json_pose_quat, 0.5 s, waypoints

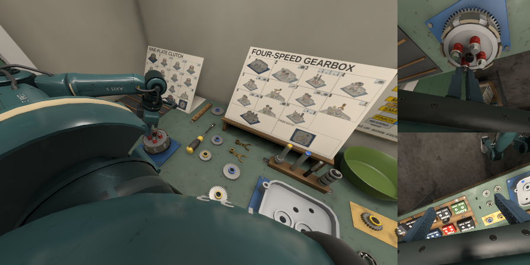R 191 -453 351, 0 0 -100, 0 100 0, 110. L 209 463 102, -33 18 -93, -48 -88 0, 9. Base. Head 44 46. Camera 87 56 485, 50 48 -72, 69 -72 0
{"right": {"position": [0.191, -0.453, 0.351], "rotation": [0.000, 0.000, -1.000, 0.000], "gripper": 0.110}, "left": {"position": [0.209, 0.463, 0.102], "rotation": [0.049, -0.951, 0.243, 0.186], "gripper": 0.009}, "base": [0.000, 0.000, 0.000], "head": [0.767, 0.806]}

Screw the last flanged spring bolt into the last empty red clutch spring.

{"right": {"position": [0.191, -0.453, 0.352]}, "left": {"position": [0.210, 0.463, 0.101], "rotation": [0.035, -0.958, 0.245, 0.142], "gripper": 0.024}}
